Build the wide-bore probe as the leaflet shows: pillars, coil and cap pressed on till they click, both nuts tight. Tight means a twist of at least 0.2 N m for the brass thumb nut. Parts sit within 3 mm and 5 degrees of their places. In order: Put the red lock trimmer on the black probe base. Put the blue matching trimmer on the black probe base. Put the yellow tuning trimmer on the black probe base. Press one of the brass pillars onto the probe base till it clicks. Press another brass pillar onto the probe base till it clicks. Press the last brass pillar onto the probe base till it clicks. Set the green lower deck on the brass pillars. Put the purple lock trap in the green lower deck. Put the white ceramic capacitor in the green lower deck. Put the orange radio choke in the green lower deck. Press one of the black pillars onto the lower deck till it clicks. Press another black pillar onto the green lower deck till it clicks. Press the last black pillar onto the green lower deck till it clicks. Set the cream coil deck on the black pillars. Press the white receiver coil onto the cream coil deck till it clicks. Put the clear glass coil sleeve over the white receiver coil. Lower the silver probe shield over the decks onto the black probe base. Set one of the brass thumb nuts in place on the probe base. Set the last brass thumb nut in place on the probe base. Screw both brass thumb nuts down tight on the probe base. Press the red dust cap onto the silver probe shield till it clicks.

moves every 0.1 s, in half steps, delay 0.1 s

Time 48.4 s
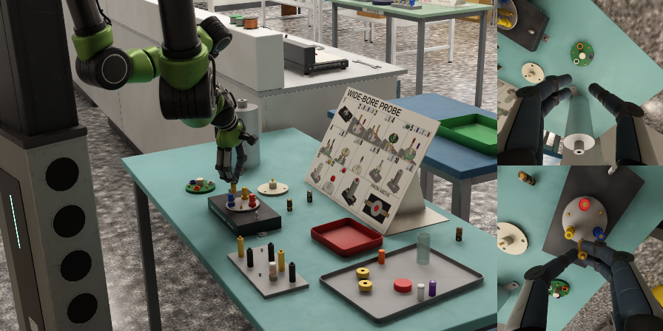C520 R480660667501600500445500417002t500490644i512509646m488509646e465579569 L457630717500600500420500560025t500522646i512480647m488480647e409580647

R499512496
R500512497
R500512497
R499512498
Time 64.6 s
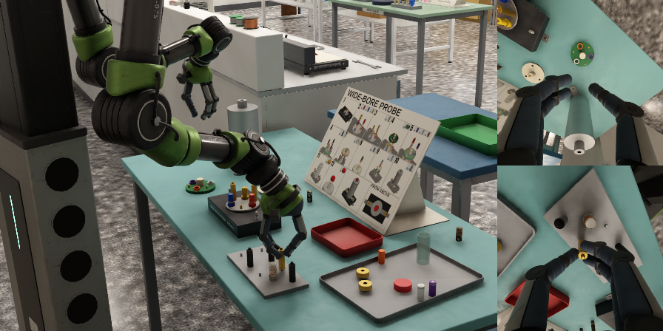C520 R509671583499600500401499514002t500490645i512509646m488510646e446577523 L457630717500600500420500560025t500522646i512480647m488480647e409580647

R491444519
R487444532
R479450553
R474458576
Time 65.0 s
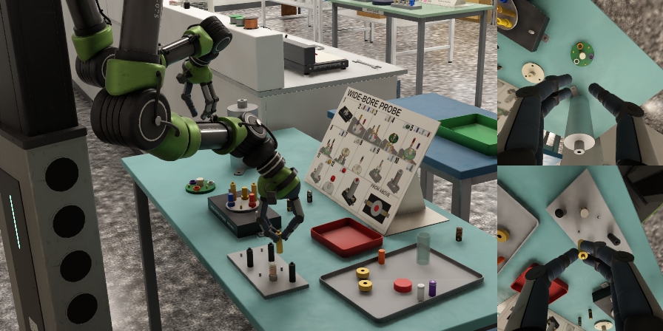C520 R507662587499600500401500514002t500491645i512509646m488510646e447576521 L457630717500600500420500560025t500522646i512480647m488480647e409580647

R468466598
R461474616500500500500
R456482625
R455488631
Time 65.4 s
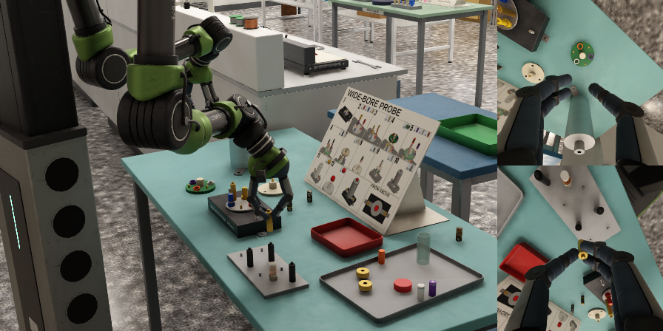C520 R502657603500600500401500514002t500491645i512509646m488510646e456579526 L458630717500600500420500560025t500522646i512480647m488480647e409580647

R453492632
R453494632
R455496631502500499500
R456496632
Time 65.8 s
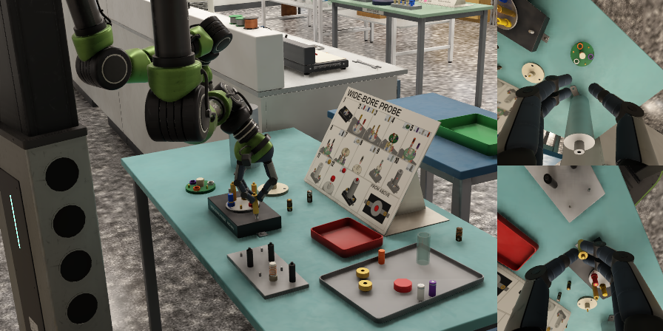C520 R494656626500600499401500514002t500491645i512509646m488510646e463582543 L457630717500600500420500560025t500522646i512480647m488480647e409580647

R459502623
R464508609
R472516580
R483524547
